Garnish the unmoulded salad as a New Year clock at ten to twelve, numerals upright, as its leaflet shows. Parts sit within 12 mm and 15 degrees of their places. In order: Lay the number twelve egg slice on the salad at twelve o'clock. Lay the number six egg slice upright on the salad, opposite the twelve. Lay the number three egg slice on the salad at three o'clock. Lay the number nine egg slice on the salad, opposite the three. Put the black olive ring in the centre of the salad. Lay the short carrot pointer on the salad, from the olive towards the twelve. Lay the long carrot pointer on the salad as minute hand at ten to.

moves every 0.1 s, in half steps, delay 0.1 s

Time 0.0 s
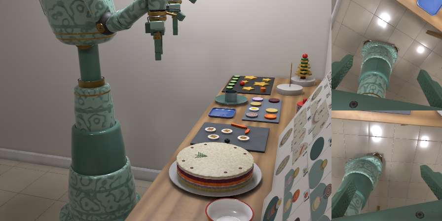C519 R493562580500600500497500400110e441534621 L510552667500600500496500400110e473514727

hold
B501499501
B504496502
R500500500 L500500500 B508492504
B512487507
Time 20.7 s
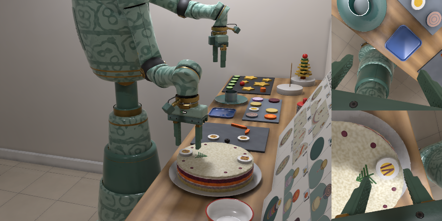C519 R516616503500600499413500548056e488570568 L557584641500600500513500401110e523526705

R565484566500496500500e528490544
R572494572e521490543
R572500572501496502500e519490540
R574504571e520490537
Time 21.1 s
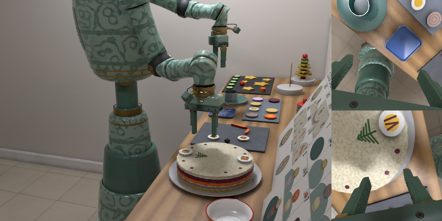C519 R530613517500600499411500546056e494568577 L557584641500600500513500401110e523526705

R573506569502496499500e510494526
R574510571e495500509
R571514570500496500500e491502500
R570520571e504498503
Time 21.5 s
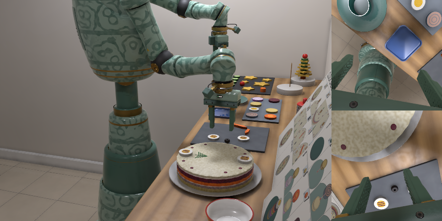C519 R546614532500600500410500544056e496567582 L557584641500600500513500401110e523526705

R569524569502498499500
R567530565501496497500
R563534561
R547538546
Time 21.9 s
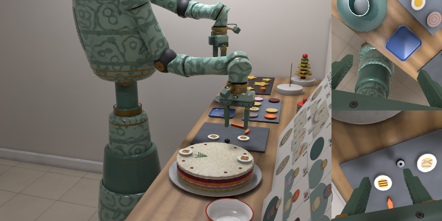C519 R560620546500600499409500542056e499566584 L557584641500600500513500401110e523526705

R533534531502498499500
R516520515
R504506505
hold
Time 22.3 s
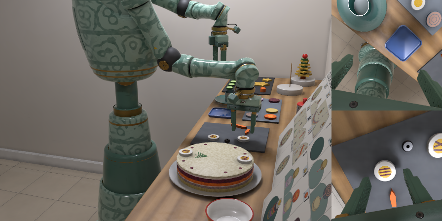C519 R566626552499600500409499541056e502565582 L557584641500600500513500401110e523526705

hold
R501518497499500498497
R503534496
R501534497
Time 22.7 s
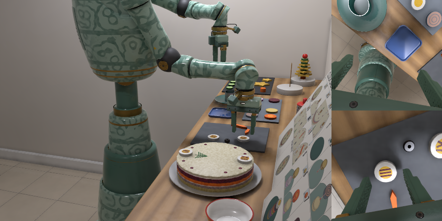C519 R567627552500600500409500541055e502565582 L557584641500600500513500401110e523526705

R499526498500500500497
R497518499
R498510501500500500497
hold
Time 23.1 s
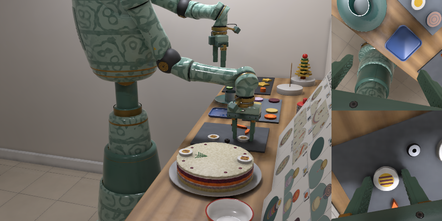C519 R567633551500600499409500541050e502565579 L557584641500600500513500401110e523526705

R500500500500500500497
hold
R500498500502500499497
hold
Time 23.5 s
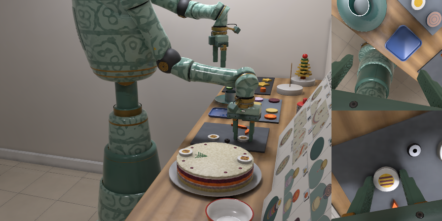C519 R567634551500600500409500541042e502565579 L557584641500600500513500401110e523526705

R500500500500500500497
hold
hold
R498498501500500500497
hold
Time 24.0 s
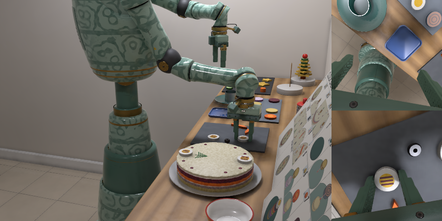C519 R567634551500600500409500541040e502565579 L557584641500600500513500401110e523526705

hold
R500500500500500500497
hold
R500496500
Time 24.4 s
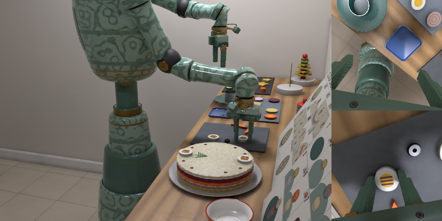C519 R567634551500600500409500541038e502565579 L557584641500600500513500401110e523526705

R499482498
R496466497500498500497e495500509
R491446486e494500512
R484436472500498500500
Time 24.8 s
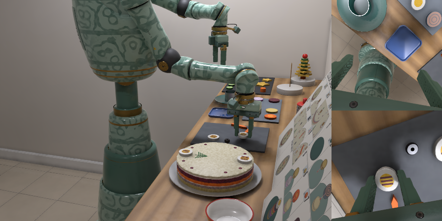C519 R567630551500600500409500541037e501565580 L557584641500600500513500401110e523526705

R472436447500496500500
R462444425500494500500
R454458409500494500500
R451470404500496500497
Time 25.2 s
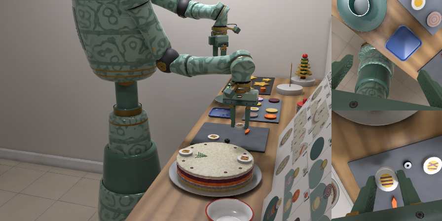C519 R561618541501600500407501538036e501565580 L557584641500600500513500401110e523526705

R449478403499496503500e495506449
R449482403499494503500
R450486402500494500500
R450488402500494500500
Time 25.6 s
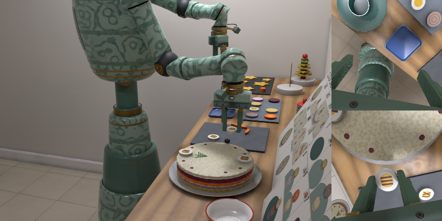C519 R551613521500600500406500534035e500566571 L557584641500600500513500401110e523526705

R449492403500494500500
R450496402500494500500e480496425
R450500402e473494422
R450502402498496501500e471488421
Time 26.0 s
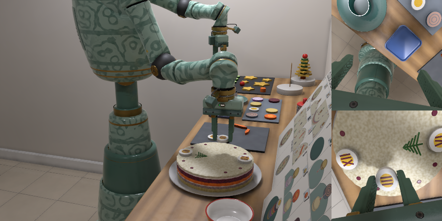C519 R539611497500600500405500530035e498566557 L557584641500600500513500401110e523526705

R452506405497494499500
R455510411499494498500
R460514426499496498500
R471516445499496498500
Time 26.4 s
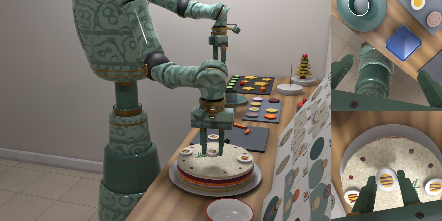C519 R529614478500600500403500526035e492562540 L557584641500600500513500401110e523526705

R484510472
R496504491498500501500
hold
R501498502
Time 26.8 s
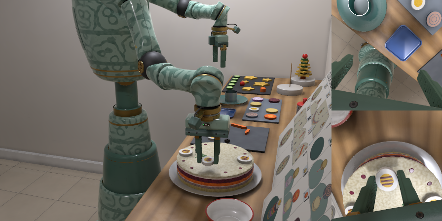C519 R526616472500600500403500525035e489560534 L557584641500600500513500401110e523526705

hold
R498502501
R498510501500498500500
R500518500
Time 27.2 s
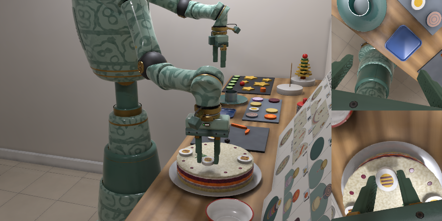C519 R526616472500600500403500525035e489560534 L557584641500600500513500401110e523526705

R500524500
R500524500
R500516500
R500508500500500500521
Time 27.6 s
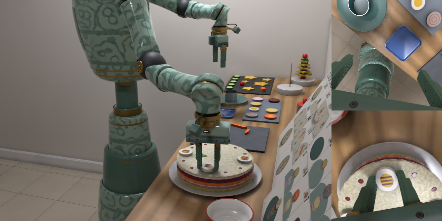C519 R527621472500600500403500524035e488560533 L557584641500600500513500401110e523526705

hold
hold
hold
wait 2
Re488500493
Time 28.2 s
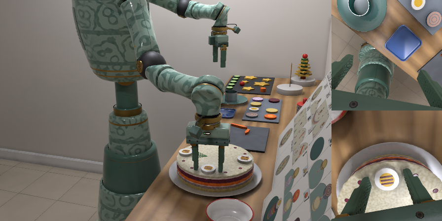C519 R527622472500600500403500524056e488560533 L557584641500600500513500401110e523526705

R499500498e473496482
Re465492473
R500498500e462488472
R500486504e472492483
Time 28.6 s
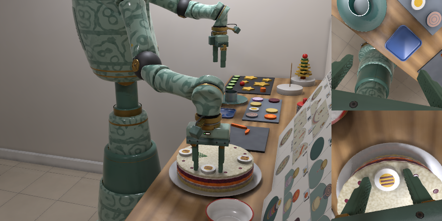C519 R527622472500600500403500524056e484559529 L557584641500600500513500401110e523526705

R502470508e484500499
R503464530
R507466556500496500500
R511474583500494500500
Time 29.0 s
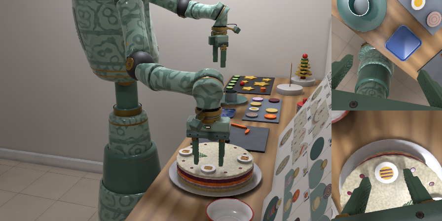C519 R527617475500600500403500524056e479559529 L557584641500600500513500401110e523526705

R516482603500494500500
R518492611501494502500
R518500616503494501500
R518506616503494501500
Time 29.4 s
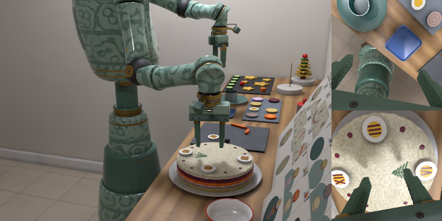C519 R530613492501600499402501521056e477567543 L557584641500600500513500401110e523526705

R518508616501494502500e491518573
R519510613501492502500e488514568
R517514614501492502500e487510566
R517520614502494499500e486508562
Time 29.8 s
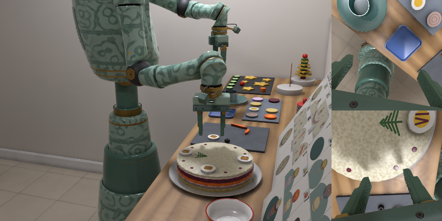C519 R534614518500600499401500515056e476571559 L557584641500600500513500401110e523526705

R518522611502494499500e485506556
R516528608502492499500e488502548
R516534601500492500500e488500539
R514538584500494500500e490500525
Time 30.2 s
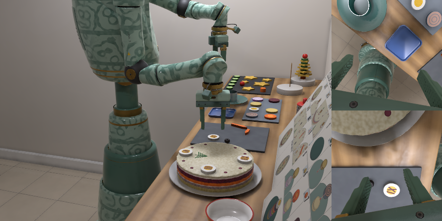C519 R538618542501600500401501510056e473572571 L557584641500600500513500401110e523526705

R510538562500496500500e493500512
R506526535e495500504
hold
R498500501
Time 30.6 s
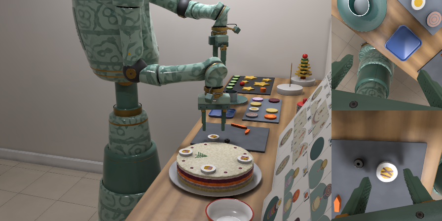C519 R541626556500600499400500507056e471572574 L557584641500600500513500401110e523526705

hold
hold
hold
R500516500502500499497
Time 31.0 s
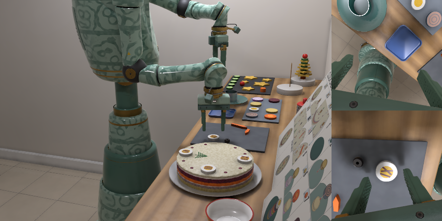C519 R540626556500600499400500507056e470572574 L557584641500600500513500401110e523526705

R500534500
R498536501501500502497
R498528501
R500516500500500500497
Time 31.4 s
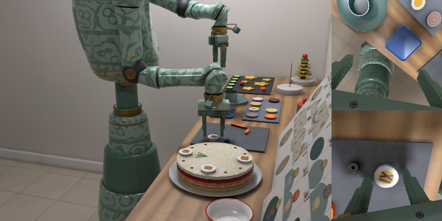C519 R540632556500600500400500507051e470572573 L557584641500600500513500401110e523526705

R500508500
R498504501499500498497
hold
hold
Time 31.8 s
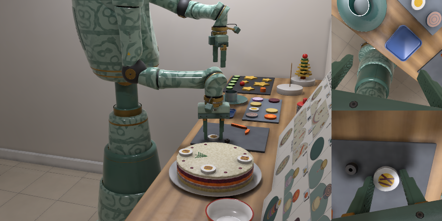C519 R540634556500600500400500507045e470572572 L557584641500600500513500401110e523526705

R500498500500500500497
hold
R500498500500500500497
R500500500
hold
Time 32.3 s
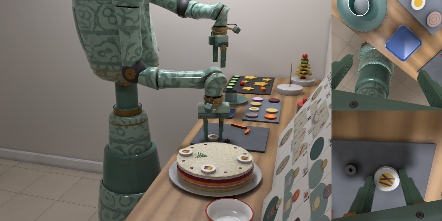C519 R540634556500600500400500507041e470572572 L557584641500600500513500401110e523526705

R500500500500500500497
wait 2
R500484500500500500497
R499466498
R499448494500496500500e503500510
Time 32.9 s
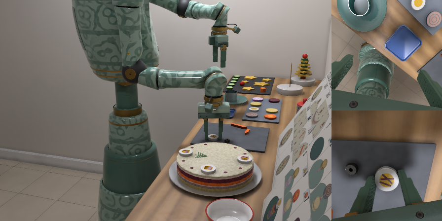C519 R540633556500600500400500507039e470572572 L557584641500600500513500401110e523526705

R499436485500492500500e509500509
R499432465501488502497e519498502
R499434443501484502500
R500448422500482500500
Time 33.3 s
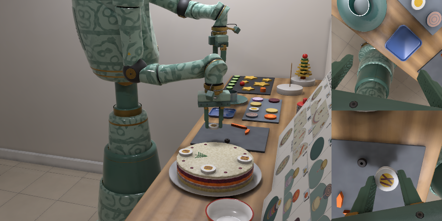C519 R540620552500600500400500502037e472572574 L557584641500600500513500401110e523526705

R501464411500482500500
R501476406500482500500
R500486404500482500497e517494430
R499498407498482501500e506490421
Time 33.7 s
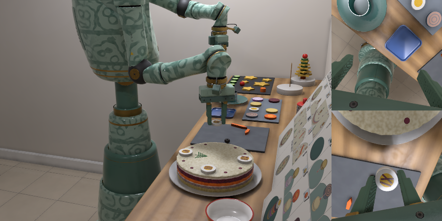C519 R541612535501600500401501489036e477572566 L557584641500600500513500401110e523526705

R499508411498484501500e501486424
R499516429500486500500
R499520452500488500500
R499514476
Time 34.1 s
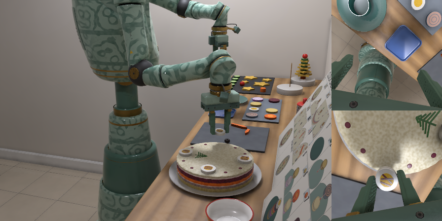C519 R541614517500600501403500477036e478569551 L557584641500600500513500401110e523526705

R500506491
hold
R498498501499500498500
hold
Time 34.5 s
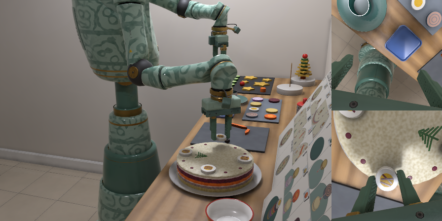C519 R541616513500600500403500474035e478568547 L557584641500600500513500401110e523526705

hold
R501510502
R502518504
R502524504
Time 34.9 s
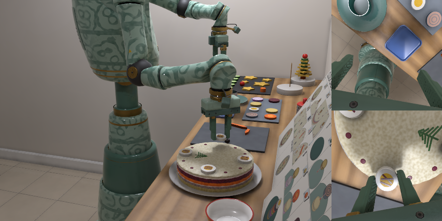C519 R541617513500600500403500474035e477568547 L557584641500600500513500401110e523526705

R501522502
R500516500
R499510498500500500521
R500504500
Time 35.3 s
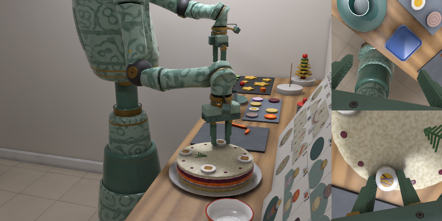C519 R541621514500600500403500474035e477568547 L557584641500600500513500401110e523526705

hold
hold
hold
hold
R498484501
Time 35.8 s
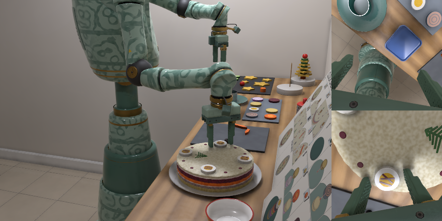C519 R541622514500600500403500474056e477568547 L557584641500600500513500401110e523526705

R501468506
R507458523500506500500
R512460543500510500497
R521476566500516500500
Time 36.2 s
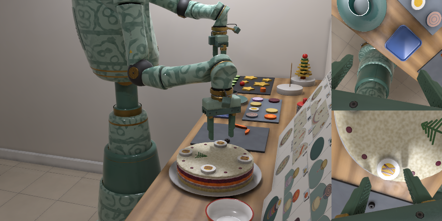C519 R542615517501600500403501477056e478569549 L557584641500600500513500401110e523526705

R527494583501520502497
R527510589501522502500e516508557
R527522587500524500497e508506549
R525536579500524500500e504502540
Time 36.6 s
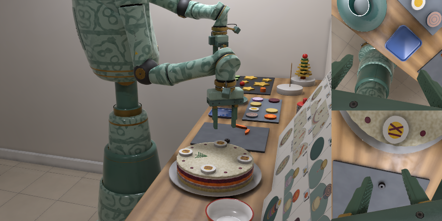C519 R547614532500600500401500489051e482571561 L557584641500600500513500401110e523526705

R522544569500522500497e504500531
R515546550500518500500e500500518
R509542531502514499497e497502508
R502526514502508499500
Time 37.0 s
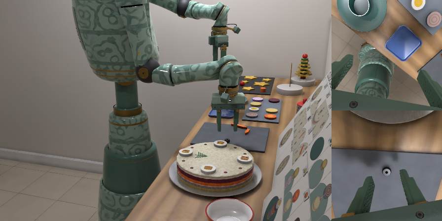C519 R551622546500600500400500505045e483571568 L557584641500600500513500401110e523526705

R500508504500504500497
hold
R500498500499500498497
hold
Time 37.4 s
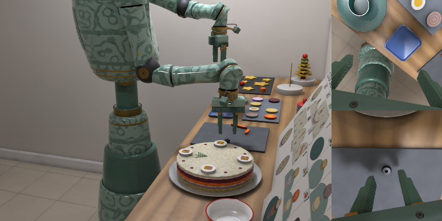C519 R552626548500600500400500509036e483571568 L557584641500600500513500401110e523526705

hold
hold
hold
R499516498500500500497
R499534498
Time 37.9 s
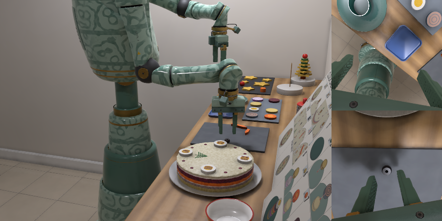C519 R552626548500600500400500509036e483571568 L557584641500600500513500401110e523526705

R499536498500500500497
R497528499
R497516499500500500497
R500508500
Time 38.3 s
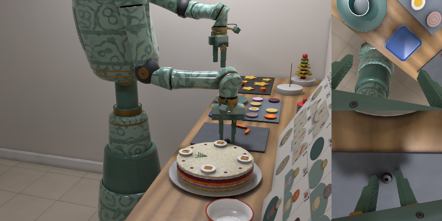C519 R551633548500600500400500509027e482571566 L557584641500600500513500401110e523526705

R501502502502500499497
hold
R500500500
R500500500500500500497
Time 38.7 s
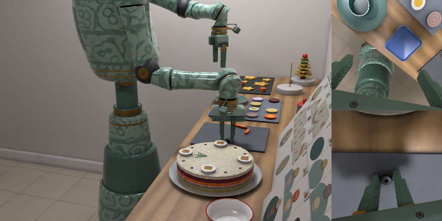C519 R552634548500600501400500509024e482571566 L557584641500600500513500401110e523526705

hold
R500498500500500500497
hold
hold
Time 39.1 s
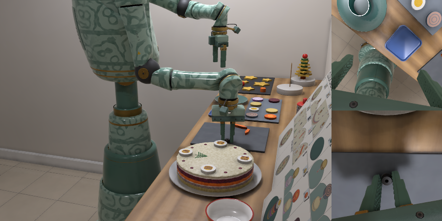C519 R552634548500600501400500509019e483571566 L557584641500600500513500401110e523526705

hold
R498484501
R497466499
R496448491
R493436481e503500507
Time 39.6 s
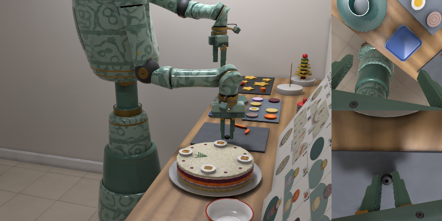C519 R551629547500600501400500509019e482571567 L557584641500600500513500401110e523526705

R486434458
R478438435
R472452418
R469464408
